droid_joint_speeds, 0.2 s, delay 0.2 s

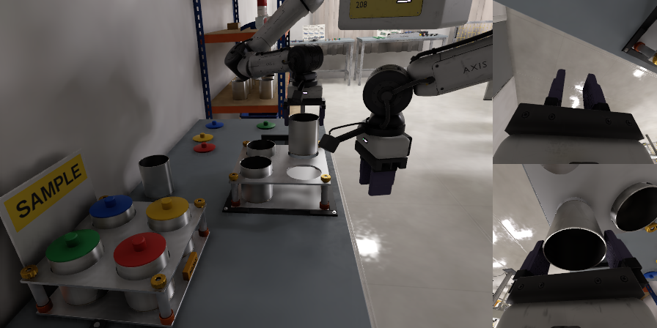R joints 41 33 -81 129 46 -100 45, 289 -89 188, 0 0 -100, 70 -72 0, 88. L joints 69 50 -100 105 69 -69 26, 459 252 178, 0 0 -100, -56 -83 0, 32. Torso joints 537. Base. Camera 951 528 471, -53 -74 -42, -79 60 -5

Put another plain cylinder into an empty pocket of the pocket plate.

[-0.03, 0.00, -0.03, -0.05, -0.06, 0.06, -0.03, 0.19, 0.00, 0.00, 0.00, 0.00, 0.00, 0.00, 0.00, 0.66, 0.000, 0.000, 0.000, 0.00]
